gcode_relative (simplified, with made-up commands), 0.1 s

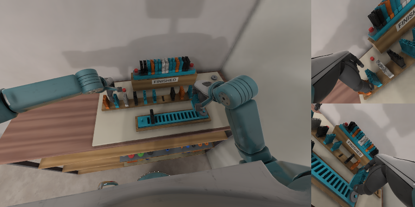R 414 -236 949, 7 -6 -100, 100 2 7, 29, tips 15 16 124, 15 75 125, 6 44 63. L 547 145 893, 0 0 -100, -100 0 0, 39, tips 15 -10 125, 15 -85 126, 6 -44 74. Base. Camera 133 -11 1370, 56 -9 -82, -15 -99 0

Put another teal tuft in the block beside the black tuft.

T1 G91 G1 X-0.4 Y0.8 Z-10.6 A0.7 B0.2 C0.0 S14.2
T2 G91 G1 X0.0 Y0.0 Z0.0 A0.0 B0.0 C0.0 S39.1
